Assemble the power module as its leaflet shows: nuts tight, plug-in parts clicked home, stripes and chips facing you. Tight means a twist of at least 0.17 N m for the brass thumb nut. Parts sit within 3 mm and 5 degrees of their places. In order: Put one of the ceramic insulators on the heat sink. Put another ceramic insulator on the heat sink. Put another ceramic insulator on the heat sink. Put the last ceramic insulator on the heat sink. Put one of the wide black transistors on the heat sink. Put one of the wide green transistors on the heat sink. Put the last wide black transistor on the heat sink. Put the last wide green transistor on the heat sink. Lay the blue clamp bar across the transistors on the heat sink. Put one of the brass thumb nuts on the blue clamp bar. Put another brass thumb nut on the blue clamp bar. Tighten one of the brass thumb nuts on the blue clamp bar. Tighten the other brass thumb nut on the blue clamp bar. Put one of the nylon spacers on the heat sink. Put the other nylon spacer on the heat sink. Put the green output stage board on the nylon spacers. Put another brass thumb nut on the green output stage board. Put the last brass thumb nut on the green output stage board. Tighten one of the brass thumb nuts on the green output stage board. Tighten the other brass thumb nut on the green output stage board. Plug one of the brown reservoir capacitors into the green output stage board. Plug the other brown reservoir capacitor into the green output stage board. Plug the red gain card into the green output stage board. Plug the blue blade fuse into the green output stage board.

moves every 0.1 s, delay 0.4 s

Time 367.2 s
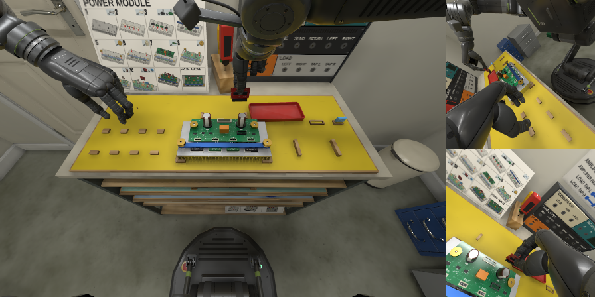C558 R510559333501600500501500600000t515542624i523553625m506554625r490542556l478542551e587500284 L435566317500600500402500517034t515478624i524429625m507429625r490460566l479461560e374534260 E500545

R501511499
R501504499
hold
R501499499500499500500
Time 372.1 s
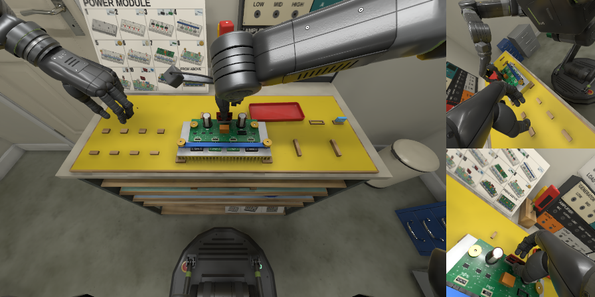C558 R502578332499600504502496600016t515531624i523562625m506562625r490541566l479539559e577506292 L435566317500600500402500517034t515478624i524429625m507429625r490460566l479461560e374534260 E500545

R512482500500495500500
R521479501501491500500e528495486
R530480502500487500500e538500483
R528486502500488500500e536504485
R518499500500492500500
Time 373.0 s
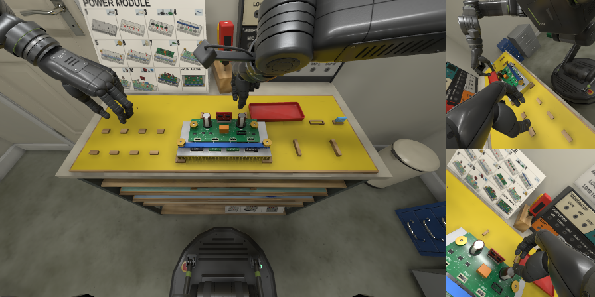C558 R513568333498600504484496599016t515531624i523562625m506562625r490541566l479539560e592505285 L435566317500600500402500517034t515478624i524429625m507429625r490460566l479461560e374534260 E500545

hold
hold
hold
R501499500
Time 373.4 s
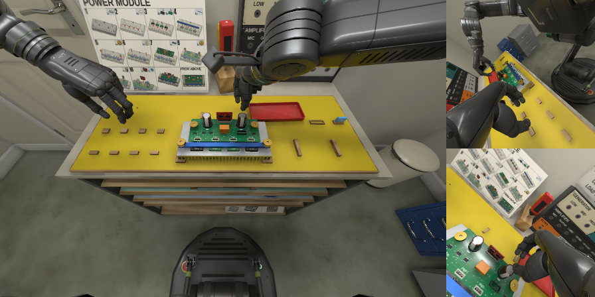C558 R514570333499600504482496598016t515531624i523562625m506562625r490541566l479539560e595507284 L435566317500600500402500517034t515478624i524429625m507429625r490460566l479461560e374534260 E500545

hold
R502499499
hold
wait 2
Rt500495501i500506502m500497498
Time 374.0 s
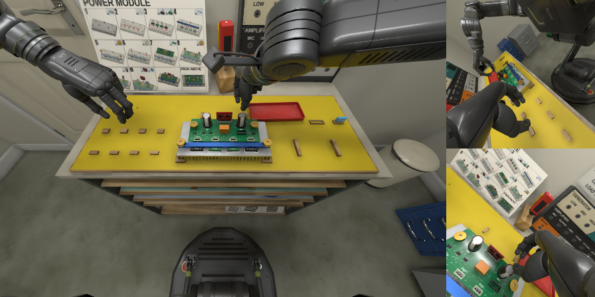C558 R515570333499600504483496598016t515531624i523562625m506562625r490541566l479539560e595507284 L435566317500600500402500517034t515478624i524429625m507429625r490460566l479461560e374534260 E500545

Rt500482503i499521503m499486485
Rt500468501i498534501m499482468
Rt500464498i494535497m499488459
Rt500473496m501495469
Ri494510497
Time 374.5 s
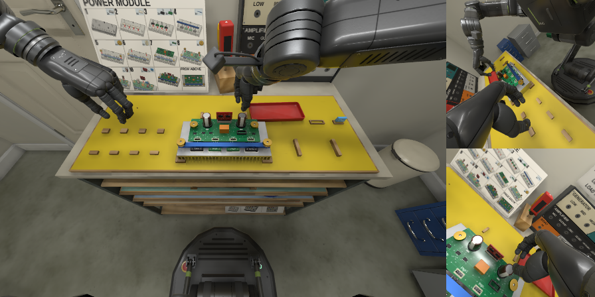C558 R515570333499600504483496598019t515529625i523566627m506560624r490541566l479539560e595507284 L435566317500600500402500517034t515478624i524429625m507429625r490460566l479461560e374534260 E500545

Rm501499494
Rm500500496
hold
R501498499t500508502i500491502
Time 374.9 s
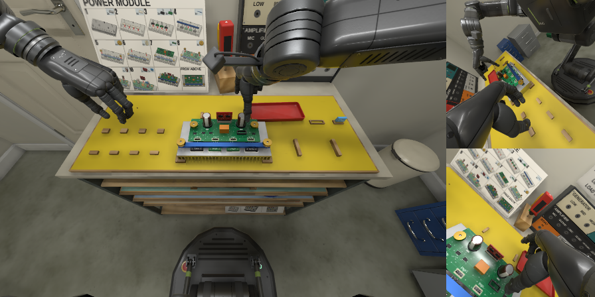C558 R515570333499600504483496598065t515493624i518602625m505544582r490541566l479539560e595507284 L435566317500600500402500517034t515478624i524429625m507429625r490460566l479461560e374534260 E500545

R501493499t500514502i500485502
R504487499500498500500t500516501i500484501
R515485500500493500500t500511500i500488500
R528487502500488499500t500509500i500489500
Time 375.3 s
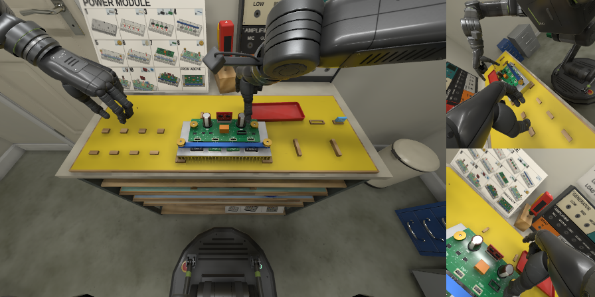C558 R515570333499600504483496598071t515488623i515605624m506543575r490541566l479539560e595507284 L435566317500600500402500517034t515478624i524429625m507429625r490460566l479461560e374534260 E500545

R540492503500483499500t500511500i500488500e540517479
R545499503500480500500t500512500i500489500e543522475
R549504504500478500500t500509500i500495500
R551507504500477499500t500500499i500497500m500500499
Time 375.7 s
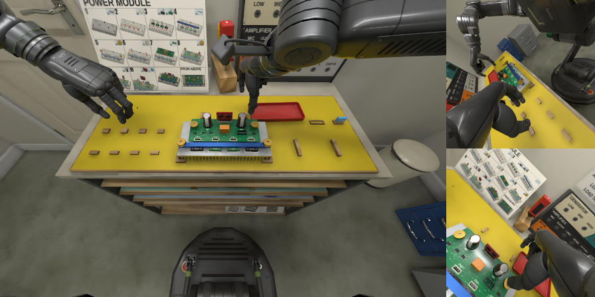C558 R519565334499600504476496597045t515505625i515586625m506543575r490541566l479539560e598507282 L435566317500600500402500517034t515478624i524429625m507429625r490460566l479461560e374534260 E500545

R551508504499477499500t501507499i501489499m500500498r500500498l500501499
R551508504499477499500t500502500i500499500m500501500r500499500l500501500
R551508504500476499500t500507499i500494499m500501500r500500499
R550508504500476499500t499499500i499505500m500500501r500500501l500500501e512519488
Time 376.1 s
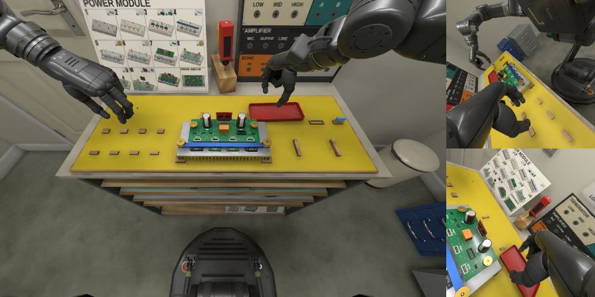C558 R537566336499600503449497586027t515517625i515575625m506543575r490541566l479539560e615516272 L435566317500600500402500517034t515478624i524429625m507429625r490460566l479461560e374534260 E500545

R550508504500477499500t500499500e508514492
R549508504500477499500e504512497
R549509504500476499500e500511504
R550509504500476499500e497508509
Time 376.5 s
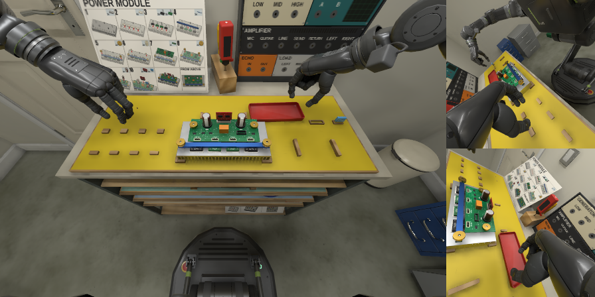C558 R559569338499600502423498564021t515521624i516570625m506544574r490540566l479540559e627529263 L435566317500600500402500517034t515478624i524429625m507429625r490460566l479461560e374534260 E500545

R549510504500477499500
R548511504500478499500
R544516503499479499500
R537518503499482499500
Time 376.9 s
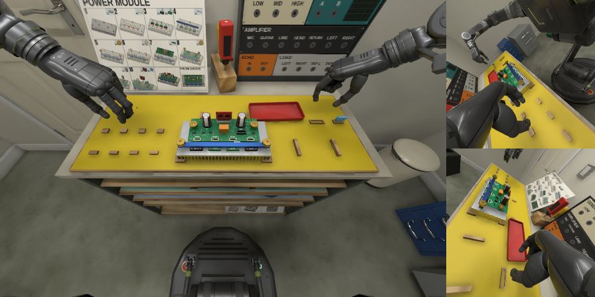C558 R577573339499600501408499539024t515520624i515574625m506543574r490540566l478539560e629535261 L435566317500600500402500517034t515478624i524429625m507429625r490460566l479461560e374534260 E500545

R523520502500488499500
R510518501
R503511499
R501503499500500499500
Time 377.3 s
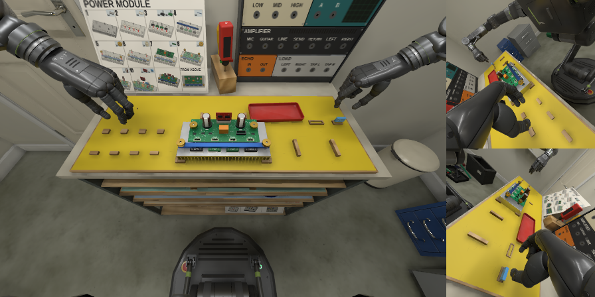C558 R599580342498600500400498505024t515520624i515574625m506543574r490540566l478539560e626538267 L435566317500600500402500517034t515478624i524429625m507429625r490460566l479461560e373534260 E500545

R500499499
hold
hold
hold
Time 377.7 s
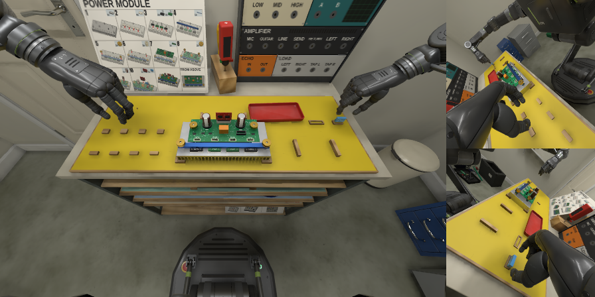C558 R604586342499600500400499498024t515520624i515574625m506543574r490540566l478539560e624541270 L435566317500600500402500517034t515478624i524429625m507429625r490460566l479461560e373534260 E500545

R498498499
hold
hold
R499499499
R499502499500502500500e501498497
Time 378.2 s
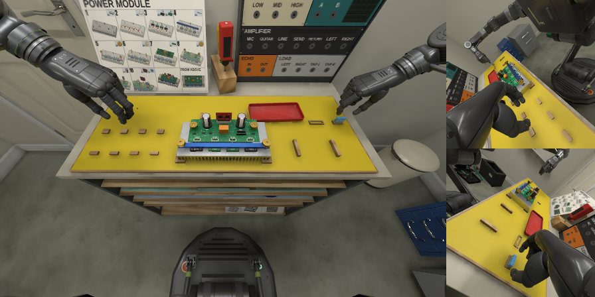C558 R604586342499600500400499498024t515520624i515574625m506543574r490540566l478539560e624541271 L435566317500600500402500517034t515478624i524429625m507429625r490460566l479461560e373534260 E500545

R498506498500504500500e503500495 Le500498500
R499511498500504500500e503503496
R499513499
R500513499
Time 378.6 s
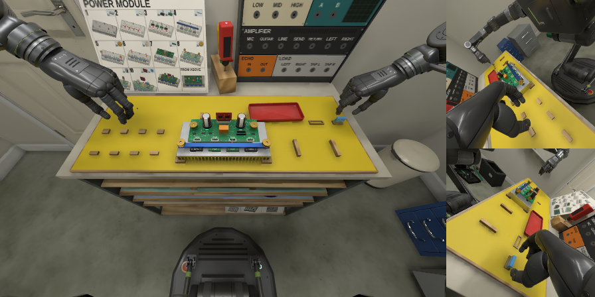C558 R603586342500600500400500498024t515520624i515574625m506543574r490540566l478539560e624541270 L435566317500600500402500517034t515478624i524429625m507429625r490460566l479461560e373534260 E500545

R499508500
hold
hold
hold
